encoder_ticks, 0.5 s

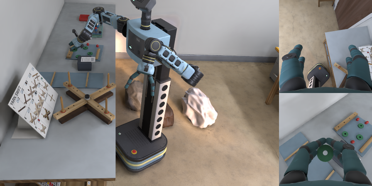R joints 86 83 -94 134 -134 109 29, 389 -437 227, 20 -68 -71, -96 -29 1, 0, tips 19 -5 130, 19 8 130, -19 29 130, -19 -31 131. L joints 135 91 -94 114 -97 110 -23, 402 470 436, 42 24 -88, 73 -67 16, 112, tips 19 66 131, 19 -66 131, -19 -66 131, -19 66 131. Torso joints 754. Base. Camera 1009 1276 1196, -48 -63 -61, -83 55 7
3024,2993,977,3571,521,3291,2384,0,19,-5,130,19,8,130,-19,29,130,-19,-31,131,3585,3080,978,3345,940,3295,1784,112,19,66,131,19,-66,131,-19,-66,131,-19,66,131,754,0,0,2048

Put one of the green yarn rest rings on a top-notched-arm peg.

3080,2737,950,3521,539,3277,2353,0,19,-3,129,19,5,129,-19,25,130,-19,-26,130,3585,3081,978,3346,941,3295,1784,112,19,66,131,19,-66,131,-19,-66,131,-19,66,131,755,0,0,2048
